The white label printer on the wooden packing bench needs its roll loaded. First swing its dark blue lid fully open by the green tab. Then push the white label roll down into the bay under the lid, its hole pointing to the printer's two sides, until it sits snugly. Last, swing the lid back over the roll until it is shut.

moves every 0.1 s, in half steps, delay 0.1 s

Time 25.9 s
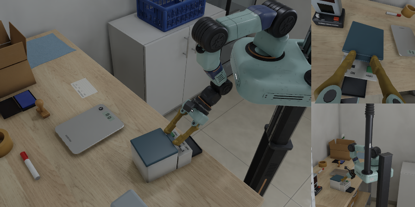C543 R508675395435567464452500588039e530588408

hold
hold
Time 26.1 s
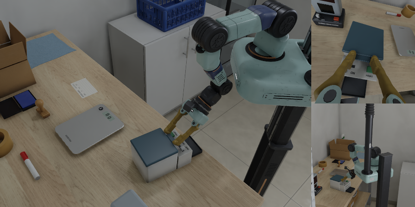C543 R508675395435567464452500588039e530588408

hold
R500500500500500500516
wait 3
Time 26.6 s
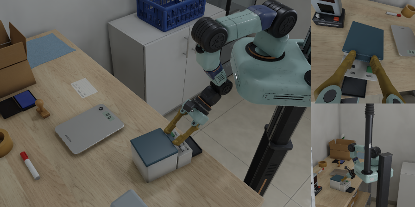C543 R508675395435567464452500588039e530588408

hold
hold
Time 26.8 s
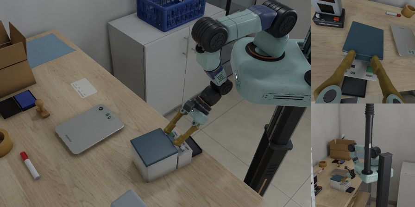C543 R508675395435567464452500588055e530588408

hold
hold
R499494498501500498500
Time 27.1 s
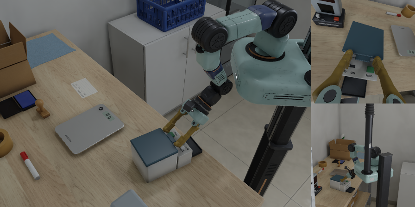C543 R508675395435567464452500587055e530588408

R499484498505500495500
R499466498506500490525
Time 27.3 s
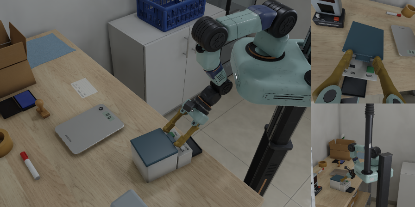C543 R508674395436568465452500587055e530585408

R504446501510500483500
R507432504512500476500
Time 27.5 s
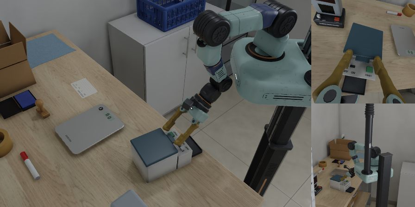C543 R508670395439572466452500587055e532575408

R510426506514502474500
R510430508514502475500
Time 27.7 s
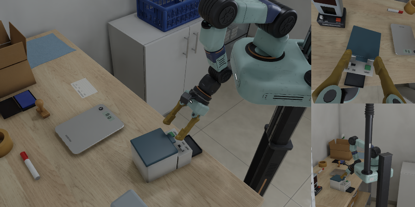C543 R509662395446579470452500588079e537561410

R510438506513500478500
R507450504509500481500
